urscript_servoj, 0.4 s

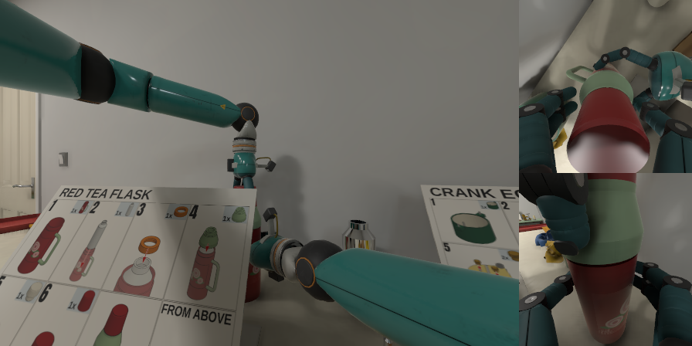R joints 75 -4 -73 53 71 -2 81, 480 366 117, 30 93 -20, 95 -31 1, 70, tips 0 -46 145, 12 41 146, -12 41 146. L joints 100 81 -93 92 -74 81 -93, 478 370 193, 0 -1 -100, -53 -85 1, 81, tips 0 49 145, 12 -49 147, -12 -49 147. Torso joints 483. Base. Head 41 0. Camera 176 59 292, 75 66 0, 66 -75 0
servoj([1.3129, -0.0748, -1.2669, 0.9271, 1.2382, -0.0332, 1.4203]) # right
rq_move(113) # right
set_thumb([0.000, -0.046, 0.145]) # right
set_index([0.012, 0.041, 0.146]) # right
set_middle([-0.012, 0.041, 0.146]) # right
servoj([1.7531, 1.4158, -1.6157, 1.6052, -1.2838, 1.4211, -1.6165]) # left
rq_move(91) # left
set_thumb([0.000, 0.049, 0.145]) # left
set_index([0.012, -0.049, 0.147]) # left
set_middle([-0.012, -0.049, 0.147]) # left
set_torso([0.483])
set_base([0.000, 0.000, 0.0000])
set_head([0.7152, 0.0015])

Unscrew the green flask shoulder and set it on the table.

servoj([1.3159, -0.0752, -1.2739, 0.9231, 1.2430, -0.0300, 1.4224]) # right
rq_move(143) # right
set_thumb([0.000, -0.017, 0.140]) # right
set_index([0.012, 0.015, 0.141]) # right
set_middle([-0.012, 0.015, 0.141]) # right
servoj([1.6970, 1.4151, -1.5392, 1.6049, -1.3083, 1.4464, -2.4943]) # left
rq_move(106) # left
set_thumb([0.000, 0.046, 0.145]) # left
set_index([0.012, -0.046, 0.147]) # left
set_middle([-0.012, -0.046, 0.147]) # left
set_base([0.000, 0.000, -0.0001])
set_head([0.7152, 0.0001])
